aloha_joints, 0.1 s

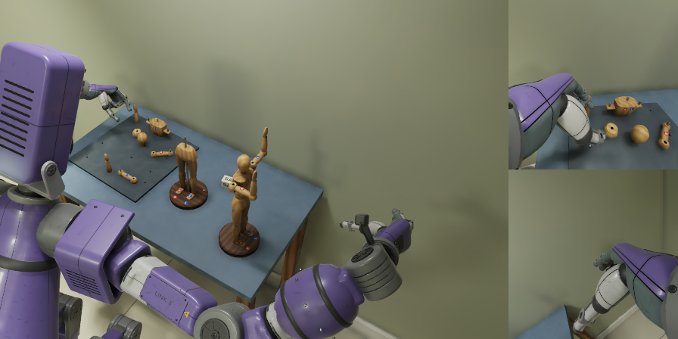R joints 130 111 -48 62 109 -80 29, 311 -695 359, 67 47 -57, 57 -82 0, 96, tips 15 -12 123, 21 106 124, 4 106 125, -13 107 122. L joints 113 45 -72 70 106 -47 17, 696 158 90, -9 -64 -77, -99 15 -1, 29, tips 15 -16 124, 15 -77 126, 7 -44 74, -10 -40 66. Torso joints 229. Base. Camera -340 -616 1094, 68 19 -71, 33 -94 6
[1.966, 0.786, -1.250, 1.218, 1.850, -0.825, 0.295, 0.31, 0.015, -0.016, 0.124, 0.015, -0.077, 0.126, 0.007, -0.044, 0.074, -0.010, -0.040, 0.066, 2.261, 1.939, -0.830, 1.083, 1.901, -1.393, 0.509, 1.00, 0.015, -0.012, 0.123, 0.021, 0.106, 0.124, 0.004, 0.106, 0.125, -0.013, 0.107, 0.122, 0.229, 0.000, 0.000, 0.000]

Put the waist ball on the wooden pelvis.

[1.969, 0.775, -1.257, 1.220, 1.840, -0.825, 0.315, 0.30, 0.015, -0.016, 0.124, 0.015, -0.078, 0.126, 0.007, -0.044, 0.074, -0.010, -0.041, 0.066, 2.261, 1.938, -0.830, 1.082, 1.901, -1.393, 0.508, 1.00, 0.015, -0.012, 0.123, 0.021, 0.106, 0.124, 0.004, 0.106, 0.125, -0.013, 0.107, 0.122, 0.229, 0.000, 0.000, 0.000]
